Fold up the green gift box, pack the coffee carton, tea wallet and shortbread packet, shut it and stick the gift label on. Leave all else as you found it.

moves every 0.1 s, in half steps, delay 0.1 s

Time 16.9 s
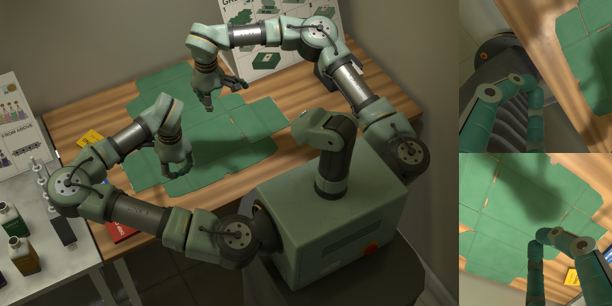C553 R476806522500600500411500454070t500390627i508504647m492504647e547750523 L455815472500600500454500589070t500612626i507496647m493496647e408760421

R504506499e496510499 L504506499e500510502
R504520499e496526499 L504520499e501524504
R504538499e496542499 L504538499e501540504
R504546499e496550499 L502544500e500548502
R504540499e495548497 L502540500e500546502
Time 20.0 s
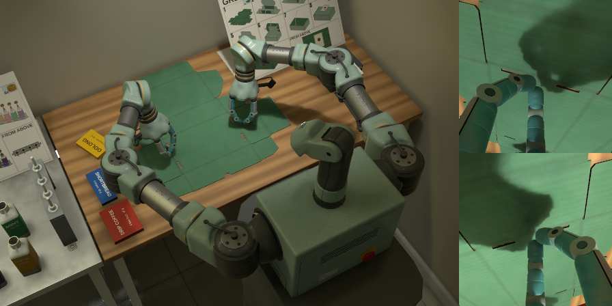C553 R498858551494596472479472406070t500390627i508504647m492504647e564789534 L440858521526596489411528537070t500612626i507496647m493496647e425792456

hold
Rt500498499 Lt500499500
hold
Rt500497499 Lt500498501
Rt500499500 Lt500499501
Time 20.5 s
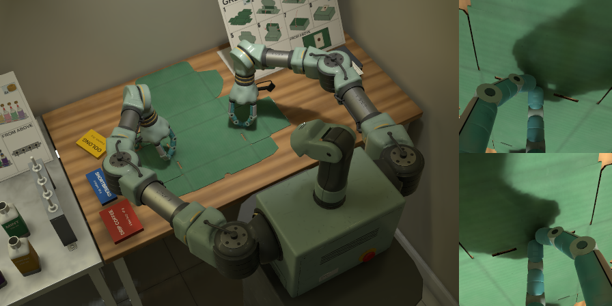C553 R498860551494596473479473406072t500387625i508504647m492504647e564790534 L440860521525596490411527537069t500611626i507496647m493496647e426793456

R500500494t500501501 L509500496
R496502485t500503502 L519502495t500500501
R500504469t500498498 L529502486t500500501
R512504449496502501500t500498499 L538502470500502498500
R528504433 L545502449t500497502
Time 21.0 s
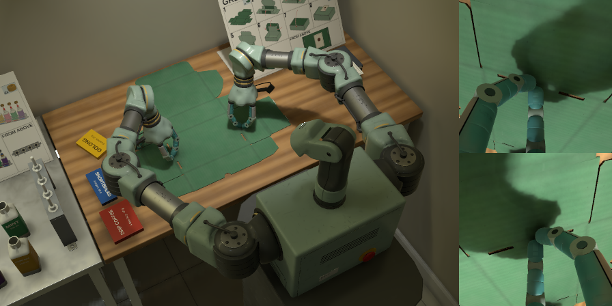C553 R498860547494597475479474406072t500386625i508504647m492504647e565790535 L443860519524597490411526537070t500612627i507496647m493496647e424793455

R542502423 L551502433499504496500t500502499
R551500417496502501500t500503503 L555502424t500502499
R557500415t500502502 L556502421
R559500415496504501500t500500499 L554500422497502497500
R559500417t500498498 L557500423497504497500t500499501
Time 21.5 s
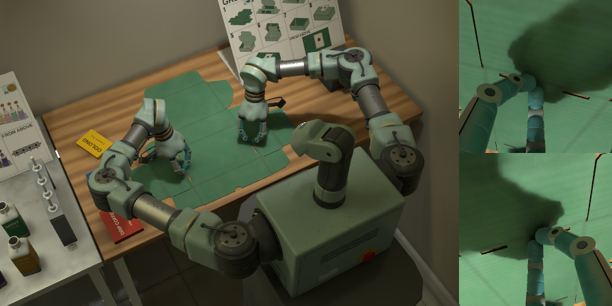C553 R507861531493597475477474406074t500384623i508504647m492504647e581791538 L453861504524597490412526539073t500616624i507496647m493496647e417795444

R560500419496504499500 L557500425t500501499
R561500418 L557498425
R562498420498504499500t500502502 L558498427498502499500
R562498422t500503503 L558498427500502498500
R554498428498502500500 L553498433500502498500t500498502
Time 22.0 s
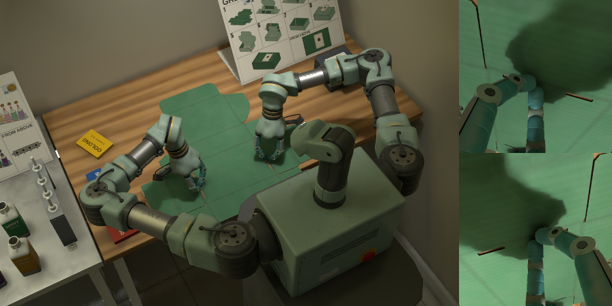C553 R520861514493596475475474407074t500383622i508504647m492504647e593793538 L465861489524596489412526541074t500618621i507496647m493496647e413798436

R541500442t500501501 L541498444
R526500458t500500501 L527498460t500499501
Rt500501501
R506488490 L504488491t500501500
R504466501t500501502 L500466498
